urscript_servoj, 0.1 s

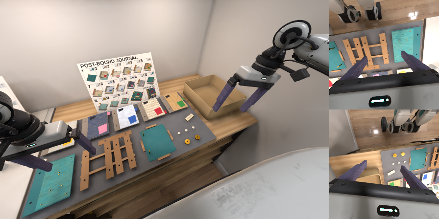R joints 7 88 8 115 -76 98 -141, 346 -395 198, 1 20 -98, 21 96 20, 128. L joints 76 56 -73 119 -94 98 -115, 391 232 124, 0 0 -100, -5 100 0, 128. Torso joints 358. Base. Camera 145 -28 527, 64 -24 -73, -35 -94 0
servoj([0.1138, 1.5379, 0.1412, 2.0013, -1.3184, 1.7151, -2.4554]) # right
rq_move(0) # right
servoj([1.3212, 0.9710, -1.2736, 2.0854, -1.6470, 1.7166, -2.0042]) # left
rq_move(0) # left
set_torso([0.358])
set_base([0.000, 0.000, 0.0000])

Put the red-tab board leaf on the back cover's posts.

servoj([0.2480, 1.4248, -0.0162, 1.9709, -1.3664, 1.7076, -2.4198]) # right
servoj([1.3175, 0.9716, -1.2757, 2.0860, -1.6507, 1.7139, -2.0048]) # left
set_torso([0.359])
set_base([0.000, 0.000, -0.0002])
